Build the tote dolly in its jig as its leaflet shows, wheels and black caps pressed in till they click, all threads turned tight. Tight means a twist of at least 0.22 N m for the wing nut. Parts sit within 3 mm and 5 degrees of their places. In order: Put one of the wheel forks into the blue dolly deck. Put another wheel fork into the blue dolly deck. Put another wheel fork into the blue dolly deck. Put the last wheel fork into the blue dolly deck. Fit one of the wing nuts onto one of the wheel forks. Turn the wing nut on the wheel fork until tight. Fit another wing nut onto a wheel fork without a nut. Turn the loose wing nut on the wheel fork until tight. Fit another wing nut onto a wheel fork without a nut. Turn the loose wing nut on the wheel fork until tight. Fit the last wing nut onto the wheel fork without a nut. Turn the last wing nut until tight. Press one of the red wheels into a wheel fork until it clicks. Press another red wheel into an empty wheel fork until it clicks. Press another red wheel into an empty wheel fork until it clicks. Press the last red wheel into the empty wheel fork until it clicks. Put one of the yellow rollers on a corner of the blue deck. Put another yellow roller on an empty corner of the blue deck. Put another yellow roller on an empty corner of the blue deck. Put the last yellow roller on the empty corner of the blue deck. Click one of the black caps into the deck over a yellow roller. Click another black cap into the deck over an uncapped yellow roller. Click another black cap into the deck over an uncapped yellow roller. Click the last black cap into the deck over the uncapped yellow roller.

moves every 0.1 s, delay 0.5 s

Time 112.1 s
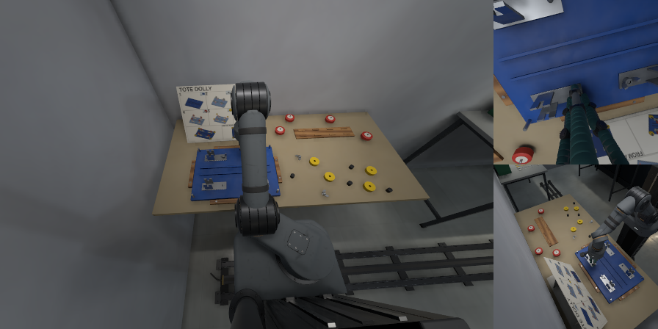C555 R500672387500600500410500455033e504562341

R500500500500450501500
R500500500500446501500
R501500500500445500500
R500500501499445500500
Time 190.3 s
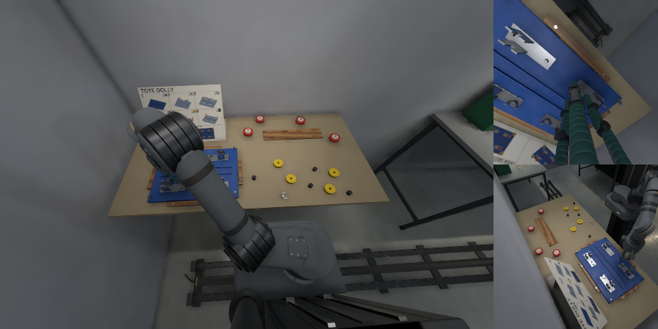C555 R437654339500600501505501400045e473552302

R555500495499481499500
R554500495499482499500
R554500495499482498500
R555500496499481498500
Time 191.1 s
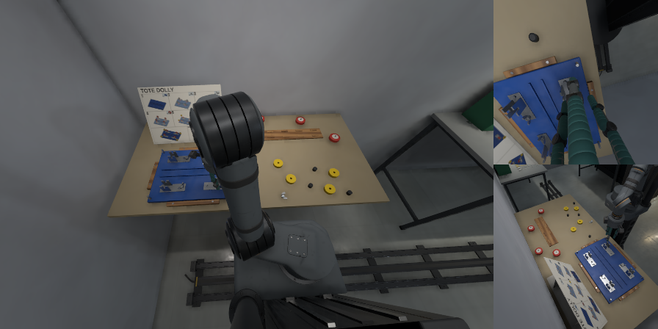C555 R481653336499600501555501416053e499540294

R554506496499482498500e512501506
R553510495500482498500e517504512
R553515496500482499500e522505516
R550521496499483499500e527510521
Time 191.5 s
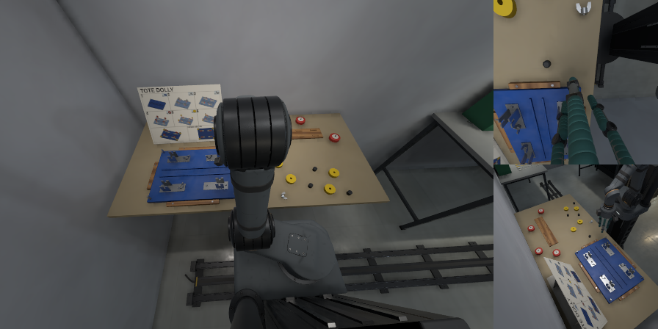C555 R504653334499600500576501436053e505539291

R546525496499484498500e529512521
R538525497500487498500
R529521498500488499500
R516512499500478499500
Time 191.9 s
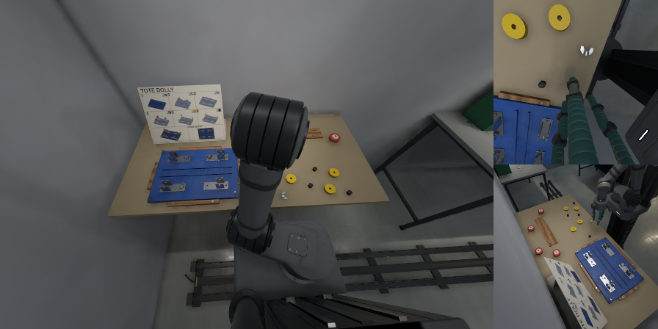C555 R527656332499600501591501458053e513540296

R505504500500465499500
R500500500500455499500
R500500500500448499500
R501500500500446500500
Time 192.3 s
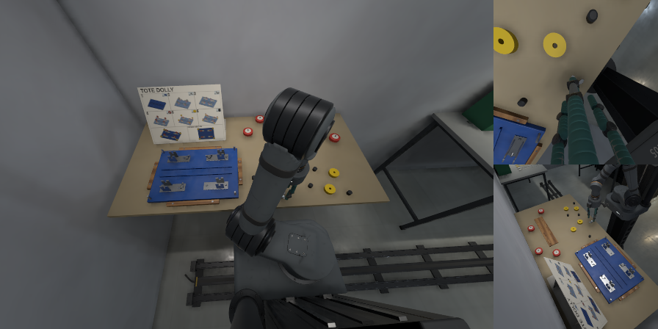C555 R545666330499600500598501479053e526546304

R500500500500447500500
R500500500500453500500
R500500500500462500500
R501500500500478500500
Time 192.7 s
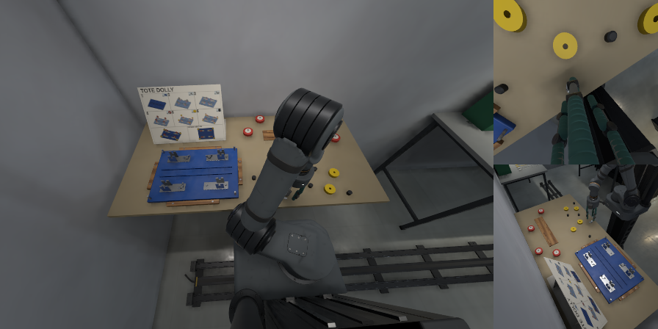C555 R548668330500600500589500545053e526546305

hold
R500500500
hold
R500501501
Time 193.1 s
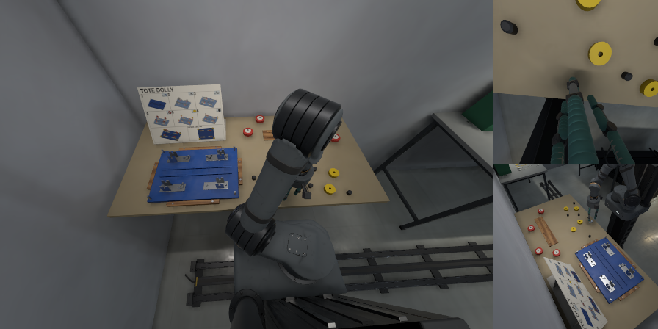C555 R548668330500600500539500592053e526546304

R504504503
R507509505499501501500
R505514504
R502517502
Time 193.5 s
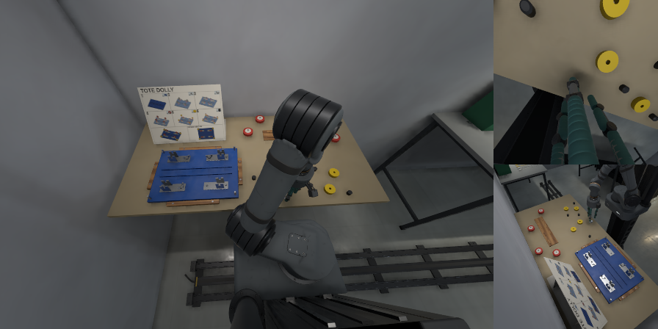C555 R548668330501600500533500594053e526546304

R500515500
R499512499
R500507500
R500503500
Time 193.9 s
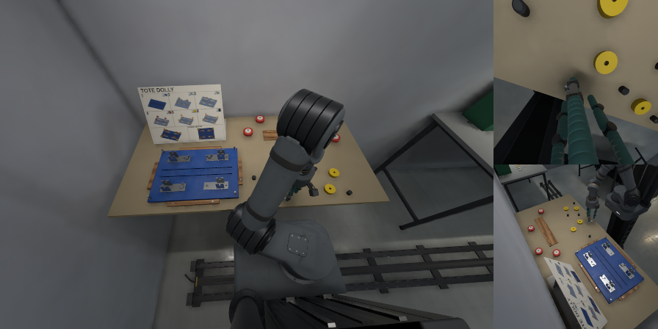C555 R550672332499600499534501594053e530549308

R500501500
hold
hold
R500500500500500500488
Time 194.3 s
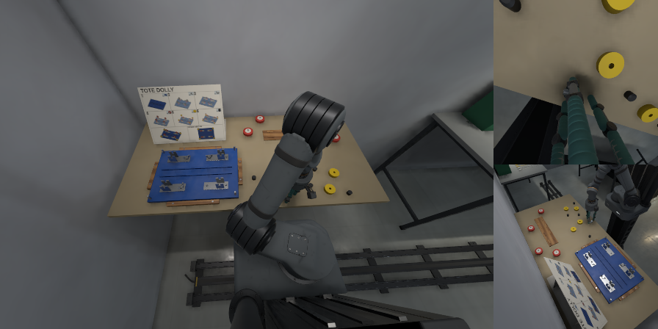C555 R550677332500600499534501594053e532552311

hold
hold
hold
hold
hold
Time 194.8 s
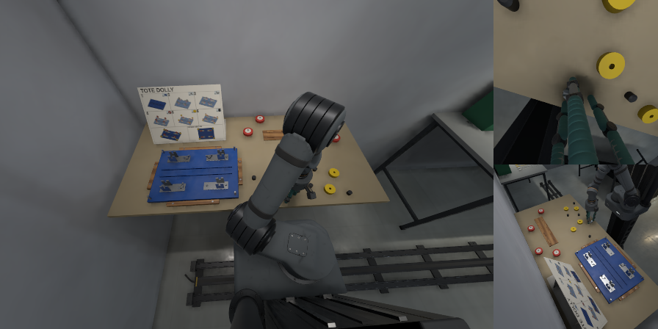C555 R550678332500600499534501594052e532552311

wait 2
R500496499498504499500
R500493499495508498500
R500493499492511497500
R501495499490513496500
R501497499489514495500
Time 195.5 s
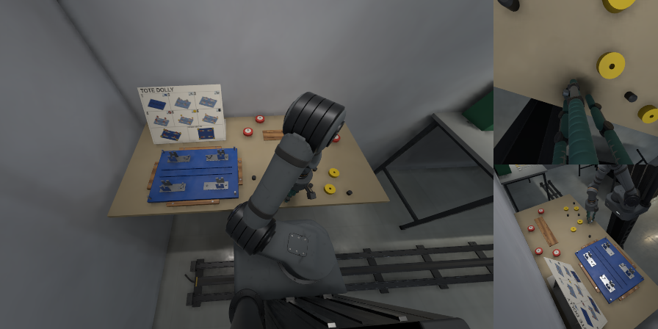C555 R550678332500600499534501594043e532552311

R500499498489515494500
R499499498489515493500
R499499498490514493500
R499499499491514493500
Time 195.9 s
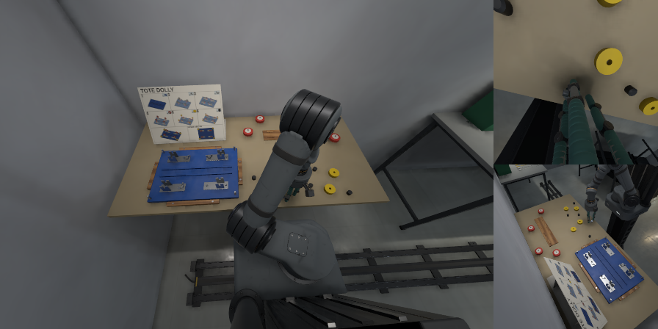C555 R550675331503599488549509587043e530552315

R499499499490514492500
R499499499490513491500
R499499499491513491500
R498499499491513491500
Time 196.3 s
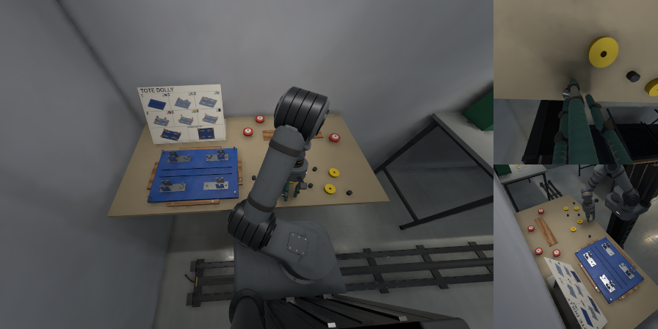C555 R550674331507596473566516574043e528555323

R498499499491512490500
R499499499491512489500
R499499499491512489500
R498499499492511488500
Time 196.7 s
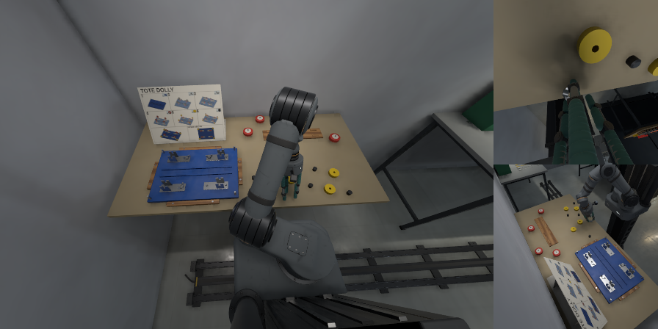C555 R549674330511590457581516556043e527561331

R498499500492511488500e496519516
R498498500492510487500
R498499500492510487500
R498499499492510487500
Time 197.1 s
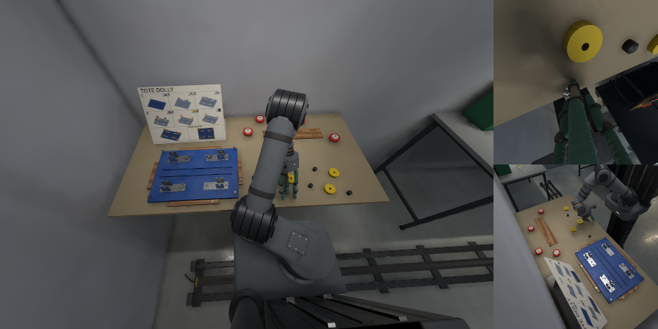C555 R549673330515581443592509537043e526567340

R498499499492509486500
R498499500492508486500
R498500500492508486500
R498500500492508485500
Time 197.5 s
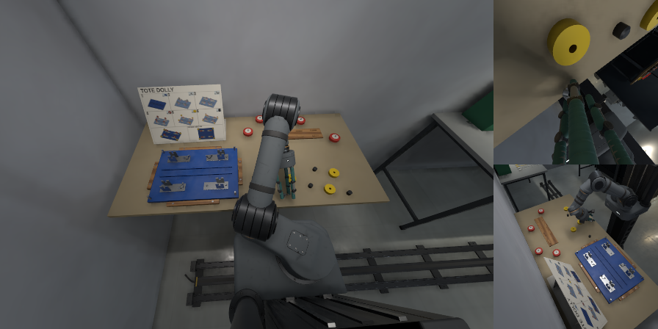C555 R548673330519569431598495521043e525576348

R498500500493507485500
R498500500494505488500
R498500500495504490500
R499502500
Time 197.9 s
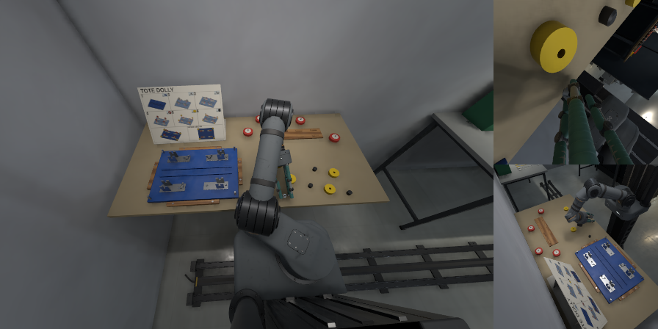C555 R547672330522556420597476509043e524585356

R500504500
R500504501
R499504502
R499502503
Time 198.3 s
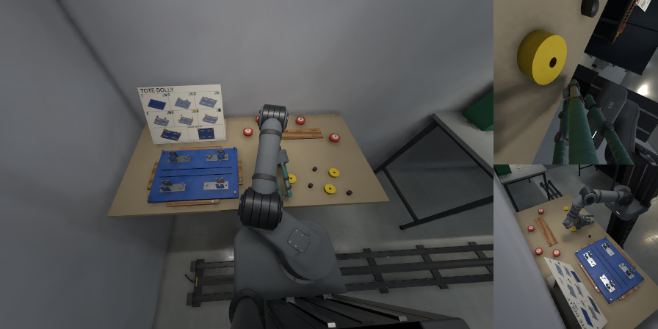C555 R546672330523542413590457504043e523594361

R499501503
R499502503
R499502503
hold
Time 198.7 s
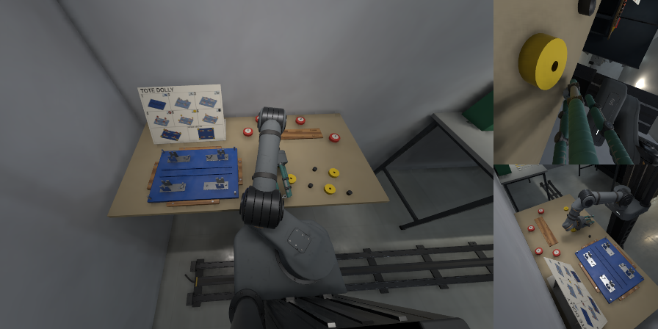C555 R546674330524540412589455503043e523596362

hold
hold
R500501500500500500510
hold
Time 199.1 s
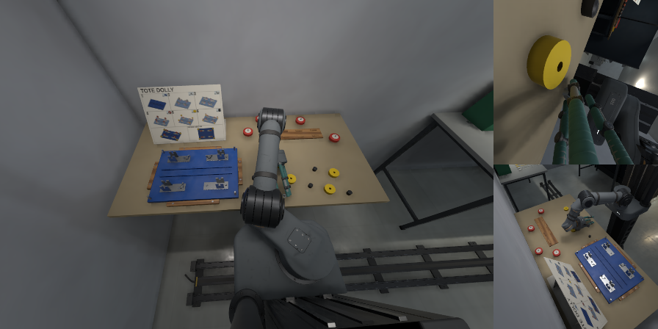C555 R545674331524540412589455503043e523596363

hold
hold
R500499499503500500500
R500499499507500502500
